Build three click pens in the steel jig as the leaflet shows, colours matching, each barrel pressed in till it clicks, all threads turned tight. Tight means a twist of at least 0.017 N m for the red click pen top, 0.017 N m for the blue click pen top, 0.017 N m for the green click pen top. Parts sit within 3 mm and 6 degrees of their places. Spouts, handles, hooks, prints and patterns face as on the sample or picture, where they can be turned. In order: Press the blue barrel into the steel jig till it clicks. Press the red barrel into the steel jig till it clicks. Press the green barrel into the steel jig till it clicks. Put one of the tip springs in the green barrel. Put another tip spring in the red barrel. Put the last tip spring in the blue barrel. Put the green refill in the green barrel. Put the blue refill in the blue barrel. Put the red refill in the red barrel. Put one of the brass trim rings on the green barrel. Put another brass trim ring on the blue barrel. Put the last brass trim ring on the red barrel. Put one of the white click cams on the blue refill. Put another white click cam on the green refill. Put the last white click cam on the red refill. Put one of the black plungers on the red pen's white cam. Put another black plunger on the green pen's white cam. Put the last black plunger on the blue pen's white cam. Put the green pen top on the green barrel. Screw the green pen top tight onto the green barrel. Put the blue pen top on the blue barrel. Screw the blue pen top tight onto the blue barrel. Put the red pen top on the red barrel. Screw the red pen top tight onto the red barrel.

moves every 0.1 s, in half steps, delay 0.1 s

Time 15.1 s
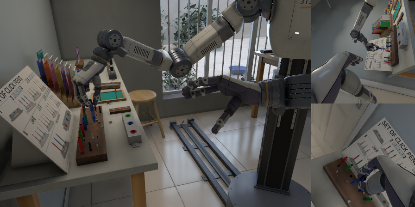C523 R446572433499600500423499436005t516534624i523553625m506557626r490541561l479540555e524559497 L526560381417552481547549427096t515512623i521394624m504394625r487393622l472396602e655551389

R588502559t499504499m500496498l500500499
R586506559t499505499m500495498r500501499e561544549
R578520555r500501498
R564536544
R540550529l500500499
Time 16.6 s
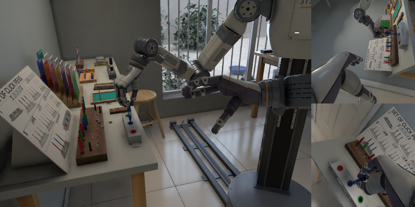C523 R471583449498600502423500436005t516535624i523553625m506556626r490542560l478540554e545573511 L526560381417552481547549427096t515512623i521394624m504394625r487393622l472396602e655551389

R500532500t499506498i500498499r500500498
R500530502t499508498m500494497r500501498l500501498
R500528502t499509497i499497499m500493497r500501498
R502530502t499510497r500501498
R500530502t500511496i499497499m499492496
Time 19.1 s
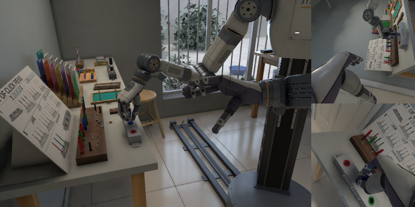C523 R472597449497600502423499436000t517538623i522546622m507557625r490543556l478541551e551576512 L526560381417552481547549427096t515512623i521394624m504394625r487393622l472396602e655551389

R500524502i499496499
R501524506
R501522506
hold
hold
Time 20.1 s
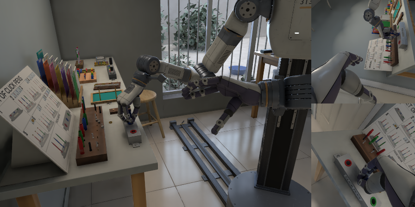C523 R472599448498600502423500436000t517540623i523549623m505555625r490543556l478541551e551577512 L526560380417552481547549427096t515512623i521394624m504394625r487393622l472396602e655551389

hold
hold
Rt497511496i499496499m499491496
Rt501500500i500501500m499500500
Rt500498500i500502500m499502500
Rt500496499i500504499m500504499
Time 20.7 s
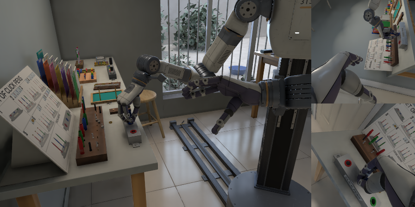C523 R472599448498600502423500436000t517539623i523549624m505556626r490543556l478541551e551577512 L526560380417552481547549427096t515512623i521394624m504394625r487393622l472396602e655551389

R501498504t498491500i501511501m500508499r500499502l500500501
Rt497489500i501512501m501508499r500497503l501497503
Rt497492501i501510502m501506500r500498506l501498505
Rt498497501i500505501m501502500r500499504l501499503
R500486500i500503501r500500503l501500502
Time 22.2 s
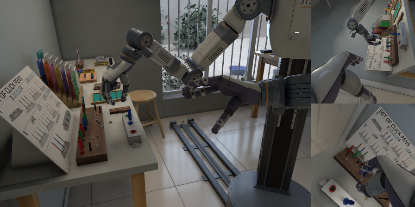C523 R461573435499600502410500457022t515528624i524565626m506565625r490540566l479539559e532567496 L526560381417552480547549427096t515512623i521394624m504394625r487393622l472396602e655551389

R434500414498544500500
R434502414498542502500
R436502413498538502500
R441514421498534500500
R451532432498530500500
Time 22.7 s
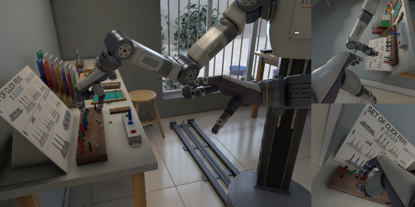C523 R443573412500600501400500496022t515528624i524565626m506565625r490540566l479539560e523553465 L526560381417552480547549427096t515512623i521394624m504394625r487393622l472396602e655551389

R465550450500522502500
R482558472500512502500
R495548491
R500526498
hold
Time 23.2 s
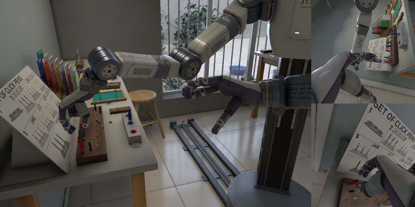C523 R437584404500600500400500509022t515528624i524565626m506565625r490540566l479539560e523549456 L526560381417552481547549427096t515512623i521394624m504394625r487393622l472396602e655551389

hold
hold
R502518498500502500500
R502532500
R502540500500500500500
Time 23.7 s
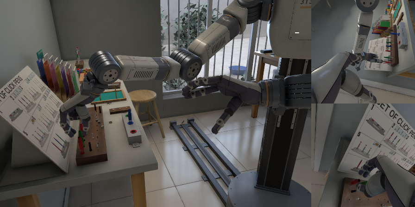C523 R437587403500600500400500510022t515528624i524565626m506565625r490540566l479539560e524549456 L526560381417552481547549427096t515512623i521394624m504394625r487393622l472396602e655551389

R500534500
R500526500
R500518500
hold
hold
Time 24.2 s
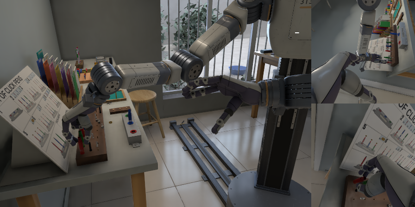C523 R437593404500600500400500510022t515528624i524565626m506565625r490540566l479539560e525550456 L526560381417552481547549427096t515512623i521394624m504394625r487393622l472396602e655551389

R500500500
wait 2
Rt500505500i500495500m500496500
hold
Rt500505500i500494500m500496500
Rt500504500i500494500m500496500
Rt500504500i500494500m500496500
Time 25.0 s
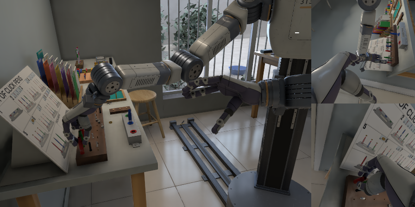C523 R437593404500600500400500509011t515533624i524559626m506560625r490540566l479539560e525550456 L526560381417552481547549427096t515512623i521394624m504394625r487393622l472396602e655551389

Rt500504500i500494500m500496500
Rt500505500i500494500m500495500
Rt500503499i499498499m500499499r500500499l500500499
Rt501506498i499498498m500498498r500500497l500500497
Rl501500497
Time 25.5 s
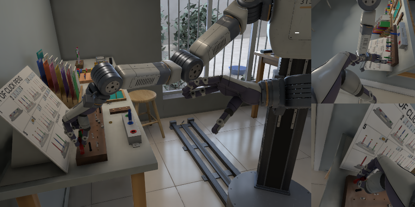C523 R437593404500600500400500509005t515536625i523553626m506558625r490540565l478539559e525550456 L526560381417552481547549427096t515512623i521394624m504394625r487393622l472396602e655551389

R500492500t501508498i500496499m500495499r500500497
R500476500t500506499r500500497l501501498
R500452500r500501498
R502430502500496500500i499497499l500501499
R514420512500488500500
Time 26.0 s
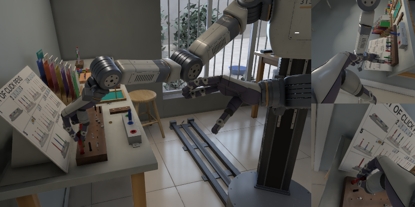C523 R437587403500600500400500509004t515536625i524552626m506558626r490541561l479540555e524550456 L526560381417552481547549427096t515512623i521394624m504394625r487393622l472396602e655551389

R536426530500478500500
R558448545500472500500
R574476555500466498500t501508498r499500499l500500499
R580494560500464498500m500495498
R581502562500462498500r500501498
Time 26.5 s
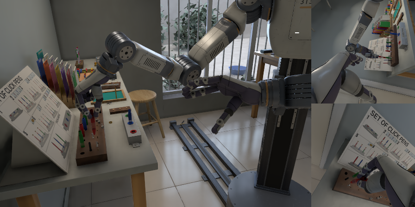C523 R449573413499600500401499487004t515536625i524552626m506558626r490541561l479540555e526558469 L526560381417552481547549427096t515512623i521394624m504394625r487393622l472396602e655551389

R581502562502462500500l500500499
R583502562502464500500r500501499
R580510560500466498500
R572524555500472498500
R554538541500480498500
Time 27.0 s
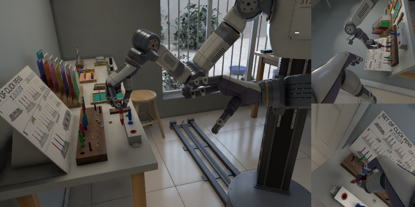C523 R469574428499600500409499458004t515536625i524552626m507558626r490542559l478540554e534570491 L526560381417552481547549427096t515512623i521394624m504394625r487393622l472396602e655551389

R531548524502488498500
R513542510502494498500
R504524501
hold
hold
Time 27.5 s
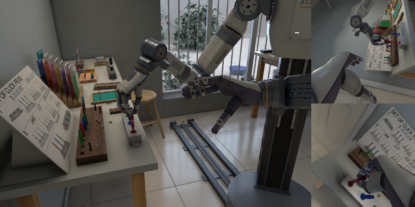C523 R475583432500600500413500451004t515536625i524552626m507558626r490542559l478540554e542574500 L526560381417552481547549427096t515512623i521394624m504394625r487393622l472396602e655551389

R500500500
Rt501510497m499494497
R500504500504500501500t502515495i499495498m499491496r500500499
R502510500511500505500t502517494i498494498r500501498l500501498
R502522502m499490496
R500530502r500501498
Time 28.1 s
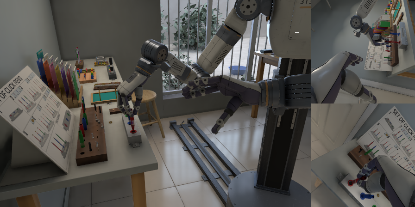C523 R476585433498600505413501451002t515538624i524553626m506557626r490543558l478541552e542574500 L526560381417552481547549427096t515512623i521394624m504394625r487393622l472396602e655551389

R500532502i498493497m500490495l500501499
R500530502
R502530502
R500530502
R500532502
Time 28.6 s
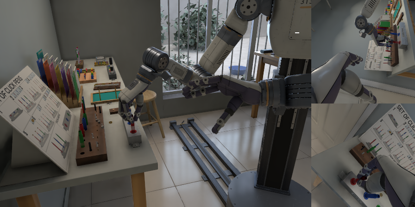C523 R476590433497600504413499451002t516537625i524552625m507557625r490543557l478542551e545576502 L526560381417552481547549427096t515512623i521394624m504394625r487393622l472396602e655551389

R500536502t501516494i499495498m499491496r500500499
R500532500
hold
R500516502
Rt499514495i499497499
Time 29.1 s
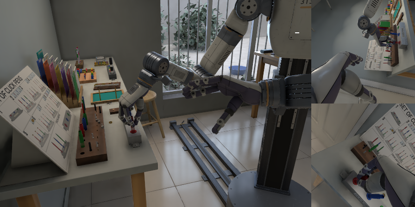C523 R476594433497600505413500451000t517539624i524550625m506557625r490543556l478542551e547577502 L526560381417552481547549427096t515512623i521394624m504394625r487393622l472396602e655551389

hold
R500514502t499519492i498495498m500487494
R502516502t499520492i498494498
R502520502t499521491
R502522502
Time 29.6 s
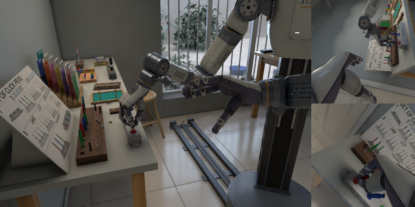C523 R476595433497600505413500451000t516539624i524550625m506558625r490543556l478542551e547577502 L526560381417552481547549427096t515512623i521394624m504394625r487393622l472396602e655551389

R502522502
hold
hold
hold
R500504502t499519492i499497499
R500492502
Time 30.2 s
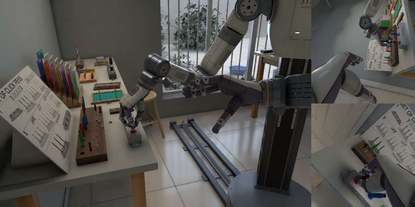C523 R476595433497600505413500451000t516540624i523549625m507559626r490543556l478542551e547577502 L526560381417552481547549427096t515512623i521394624m504394625r487393622l472396602e655551389

R500490500
hold
Rm498484492
R500494500
Rm499482490
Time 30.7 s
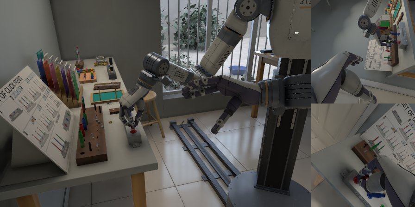C523 R476595433498600505413501451000t516541623i524550625m504558626r490543556l478542551e547577502 L526560381417552481547549427096t515512623i521394624m504394625r487393622l472396602e655551389

Rt499509497i499498499m501491496
Rt501500500i500501500m501501500
Rt500498500i500503500m500503500
Rt500496500i500505500m501505500
Rt499490500i501518502m501509500r500499502l500499501
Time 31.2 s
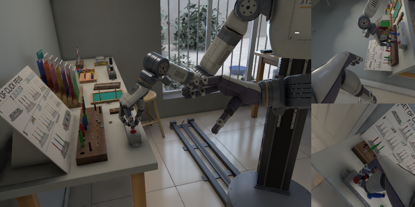C523 R476594433498600505413500451003t516538624i524551625m505561626r490543556l478542551e547577502 L526560381417552481547549427096t515512623i521394624m504394625r487393622l472396602e655551389

Rt499490500i500517500m501508499r500497503l501498505
Rt499493500i500513499m500503499r500498506l500499503
Ri500502499m500498499r500499504l501499505
R502488500i500498501l501499504
R502464500i500497501r500500502
